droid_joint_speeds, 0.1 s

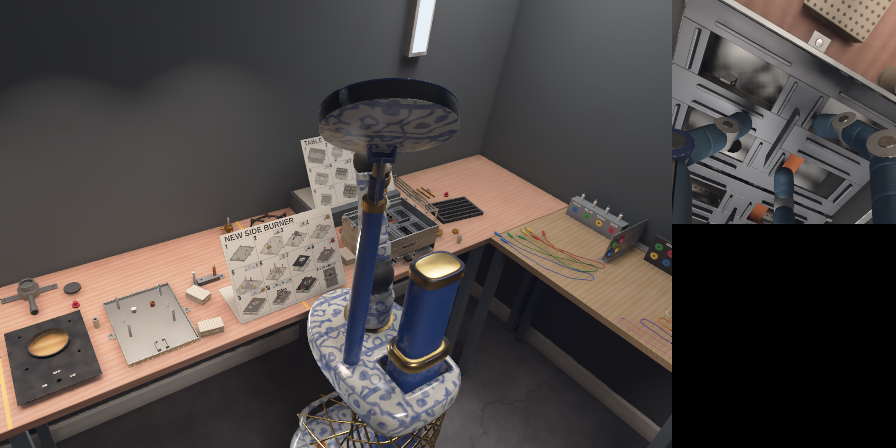R joints 10 23 -34 109 13 54 -48, 384 -262 104, -4 -1 -100, 100 -3 -4, 56, tips 0 -38 147, 30 17 147, -30 17 147. Torso joints 511. Base. Camera -814 814 1202, 66 -49 -57, -55 -83 8

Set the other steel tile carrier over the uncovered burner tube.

[0.00, 0.00, 0.00, 0.00, 0.00, 0.00, 0.00, 0.51, 0.000, 0.000, 0.000, -0.038, -0.024, 0.007, 0.027, -0.009, 0.002, 0.000, 0.000, 0.000, 0.00]
